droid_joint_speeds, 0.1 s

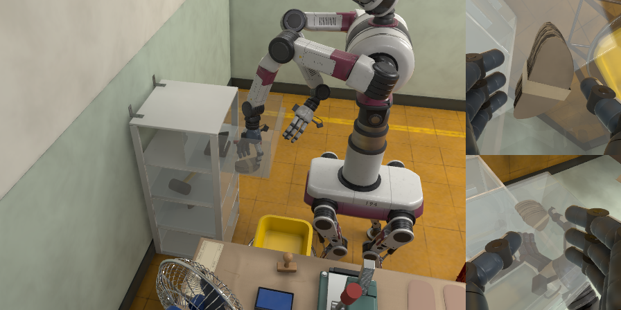R joints 103 -10 28 127 -9 66 -83, 368 73 802, 47 61 -64, -24 78 58, 42, tips 0 -30 145, 23 29 147, 0 29 147, -23 29 147. L joints 109 -16 4 87 -25 -23 -1, 517 156 723, -1 18 -98, -77 63 12, 73, tips 0 46 145, 23 -44 147, 0 -44 147, -23 -44 147. Torso joints 211. Camera 256 1546 1882, 19 -75 -63, -97 -23 -2

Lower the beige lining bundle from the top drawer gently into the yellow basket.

[0.00, 0.00, 0.00, 0.00, 0.00, 0.00, 0.00, 0.67, 0.000, 0.000, 0.000, 0.000, 0.000, 0.000, 0.000, 0.000, 0.000, 0.000, 0.000, 0.000, -0.18, 0.01, -0.06, -0.14, -0.01, 0.03, 0.00, 0.42, 0.000, 0.000, 0.000, 0.000, 0.000, 0.000, 0.000, 0.000, 0.000, 0.000, 0.000, 0.000, 0.000]
